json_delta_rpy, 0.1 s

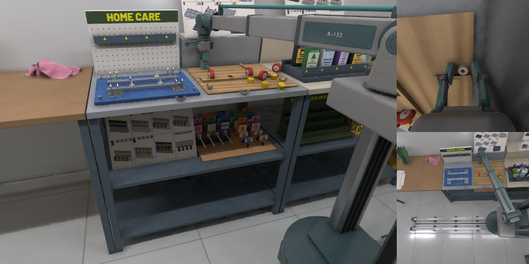R 348 -858 823, 0 0 -100, 0 -100 0, 38. Base. Camera 744 518 1202, -23 -84 -49, -97 25 1

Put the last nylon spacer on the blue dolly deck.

{"arm": {"grip": 0.00}}
